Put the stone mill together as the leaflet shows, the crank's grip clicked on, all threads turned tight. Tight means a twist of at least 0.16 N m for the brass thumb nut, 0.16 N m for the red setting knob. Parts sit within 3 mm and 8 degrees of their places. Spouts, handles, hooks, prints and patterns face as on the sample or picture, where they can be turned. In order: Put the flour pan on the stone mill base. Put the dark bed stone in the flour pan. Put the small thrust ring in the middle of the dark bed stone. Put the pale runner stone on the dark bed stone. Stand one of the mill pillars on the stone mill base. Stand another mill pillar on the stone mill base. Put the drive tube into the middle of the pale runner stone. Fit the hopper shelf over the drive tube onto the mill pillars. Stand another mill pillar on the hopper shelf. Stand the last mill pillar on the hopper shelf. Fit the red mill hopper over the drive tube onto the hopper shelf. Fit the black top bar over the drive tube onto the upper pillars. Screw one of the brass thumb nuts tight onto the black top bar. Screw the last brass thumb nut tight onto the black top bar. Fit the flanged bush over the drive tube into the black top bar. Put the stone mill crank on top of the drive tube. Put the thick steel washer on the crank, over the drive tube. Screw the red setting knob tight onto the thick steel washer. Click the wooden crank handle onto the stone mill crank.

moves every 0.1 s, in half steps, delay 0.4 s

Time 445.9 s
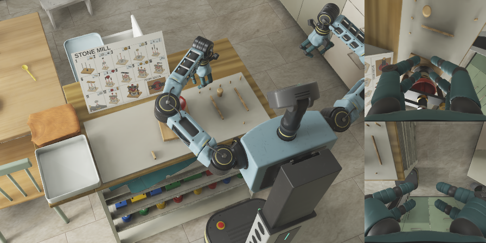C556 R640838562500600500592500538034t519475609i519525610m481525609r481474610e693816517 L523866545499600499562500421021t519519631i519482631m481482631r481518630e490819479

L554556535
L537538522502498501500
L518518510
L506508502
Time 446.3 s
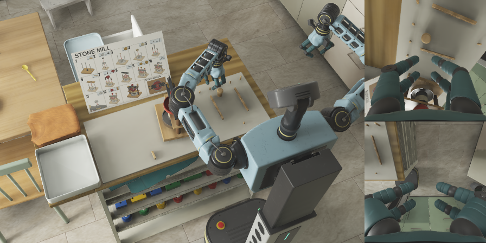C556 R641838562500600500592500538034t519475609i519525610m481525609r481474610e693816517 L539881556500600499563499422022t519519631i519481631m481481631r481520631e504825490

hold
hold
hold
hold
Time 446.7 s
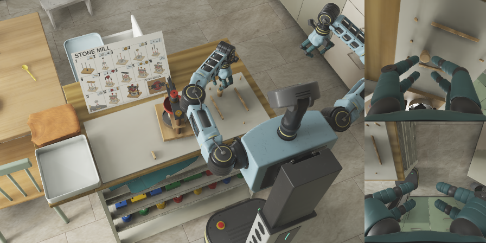C556 R641838562500600500592500538034t519475609i519525610m481525609r481474610e693816517 L545888560499600499564500423023t519519631i519481631m481481631r481520631e510828493

hold
hold
L497500497
hold
hold
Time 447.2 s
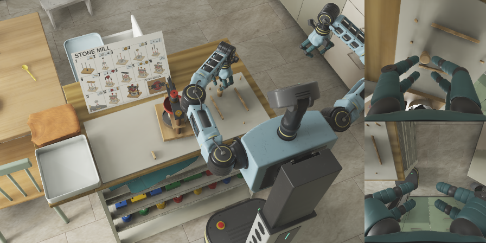C556 R641838562500600500592500538034t519475609i519525610m481525609r481474610e693816517 L545888561499600500564500423023t519519631i519481631m481481631r481520631e510828493

hold
L499504498
L497510497
L497524497502502499500
L497534495
L497542495
L497544495
L499538498
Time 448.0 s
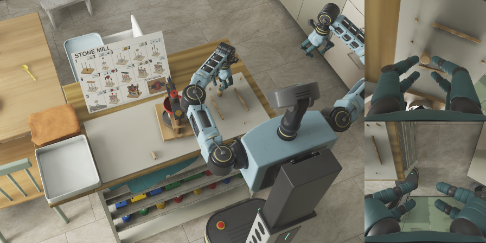C556 R641838562500600500592500538034t519475609i519525610m481525609r481474610e693816517 L545890561499600500563500423023t519519631i519481631m481481631r481520631e509829493

L499530498
L499520496
L499510496
hold
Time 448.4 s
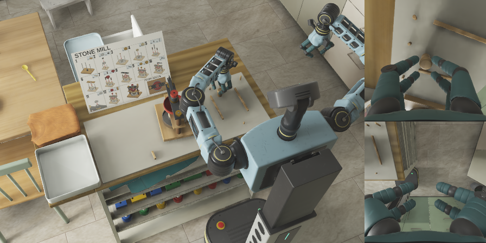C556 R640838562500600500592500538034t519475609i519525610m481525609r481474610e693816517 L545897560500600500563500422023t519519631i519481631m481481631r481520631e509833493

L499500498
L499500498t500495500i500505500m500505500r500495500
hold
Li500505500m500505500r500495500
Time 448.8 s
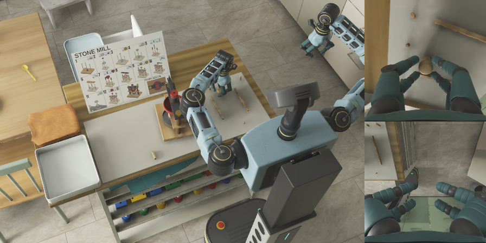C556 R640838562500600500592500538034t519475609i519525610m481525609r481474610e693816517 L545900560500600500563500422023t519519631i519481631m481481631r481520631e509834493

Lt500495500i500505500m500505500r500495500
Lt500495500i500505500m500505500r500495500
Lt500495500i500505500m500505500r500495500
Lt500495500i500505500m500505500r500495500
Lt500495500i500505500m500505500r500495500
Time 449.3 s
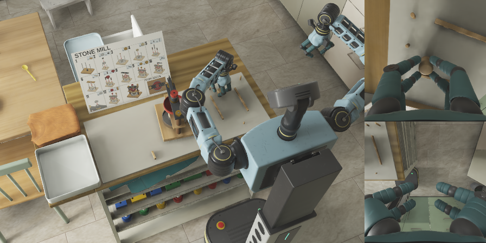C556 R641838562500600500592500538034t519475609i519525610m481525609r481474610e693816517 L545900560500600500563500422013t519515631i519485631m481485631r481515631e509834493

Lt500495500i500506500m500506500r500494500
Lt500498499i500503499m500502499r500498499
Lt500490495i500515493m500515493r500485493
Lt500482491i500526485m500526485r500474485
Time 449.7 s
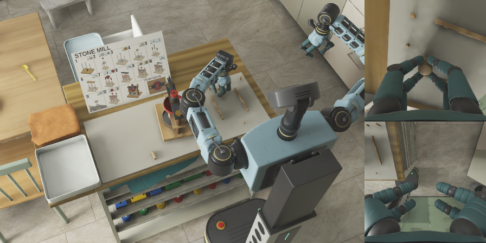C556 R641838562500600500592500538034t519475609i519525610m481525609r481474610e693816517 L545900560500600500563500422003t519509631i519490632m481490631r481510631e509834493

Lt499478488i500532479m500532479r500468479
L499496498t499481489m500529481
L499492498
L499482496
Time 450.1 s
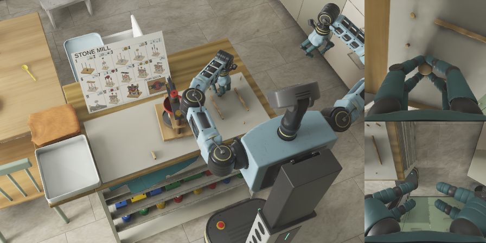C556 R641838562500600500592500538034t519475609i519525610m481525609r481474610e693816517 L545900560500600500563500422000t519506630i519493631m481493631r481508631e509834493

L499472496
L499460496
L501454498
L501458498
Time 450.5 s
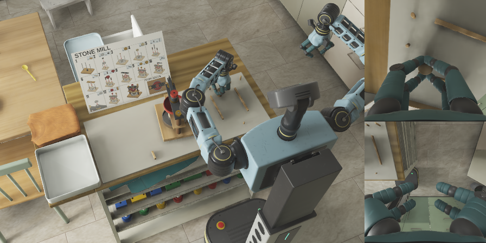C556 R640838562500600500592500538034t519475609i519525610m481525609r481474610e693816517 L545899560500600500563500422000t520503630i519493631m481496630r481506631e509833493

L499468498
hold
L499492496
hold
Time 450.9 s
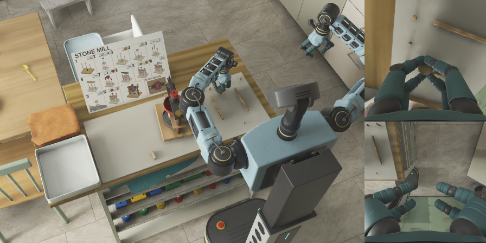C556 R640838562500600500592500538034t519475609i519525610m481525609r481474610e693816517 L545893560500600501563500422000t520503629i519493631m481496630r481506631e509830492

hold
L499498498
L497496497
L491490495
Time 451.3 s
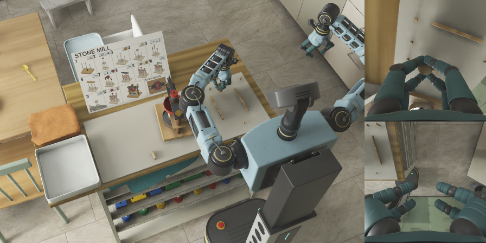C556 R640838562500600500592500538034t519475609i519525610m481525609r481474610e693816517 L545890560500600500563500422000t520503629i519493631m481496630r481506631e509829492

L480478492501498498500
L460456486500494500500
L441434480500490500500
L422412474500486500500
L410398473500484500500
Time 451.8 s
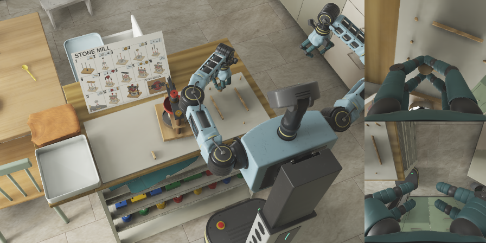C556 R641838562500600500592500538034t519475609i519525610m481525609r481474610e693816517 L544889560500600500563500422000t520503629i519493631m481496630r481506631e508829492

L402390470498482499500
L401388468498484501500
L401388468498484501500
L403388469499484502500
